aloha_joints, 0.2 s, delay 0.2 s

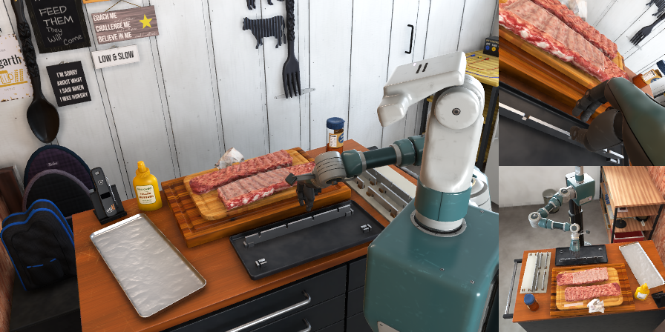R joints 73 71 -82 121 -141 81 -92, 517 -301 87, 8 -3 -100, 84 -53 8, 13, tips 15 33 125, 24 61 126, 6 61 126, -10 41 65, -21 39 59. Torso joints 774. Base. Camera -113 579 826, 61 -63 -48, -74 -67 -8
[1.278, 1.243, -1.435, 2.120, -2.460, 1.418, -1.608, 0.14, 0.015, 0.033, 0.125, 0.024, 0.061, 0.126, 0.006, 0.061, 0.126, -0.010, 0.041, 0.065, -0.021, 0.039, 0.059, 0.774, 0.000, 0.000, 0.000]

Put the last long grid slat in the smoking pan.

[1.265, 1.325, -1.406, 2.078, -2.441, 1.523, -1.467, 0.14, 0.015, 0.032, 0.125, 0.024, 0.061, 0.126, 0.006, 0.062, 0.126, -0.010, 0.040, 0.066, -0.021, 0.039, 0.059, 0.774, 0.000, 0.000, 0.000]
